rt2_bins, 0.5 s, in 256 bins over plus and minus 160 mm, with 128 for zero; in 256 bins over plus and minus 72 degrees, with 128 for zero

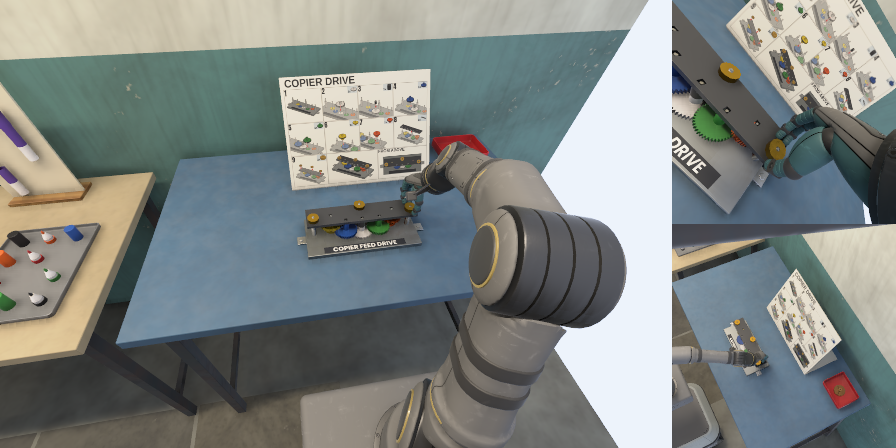R 515 -120 75, -1 -2 -100, 100 8 -2, 32, tips 13 17 104, 20 61 106, 6 61 105. Base. Head -9 47. Camera 18 146 573, 68 -11 -73, -16 -99 0

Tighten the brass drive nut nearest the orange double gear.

0 127 128 127 128 127 234 154 128 128 128 128 128 128 128 128 128 128 128 128 128 128
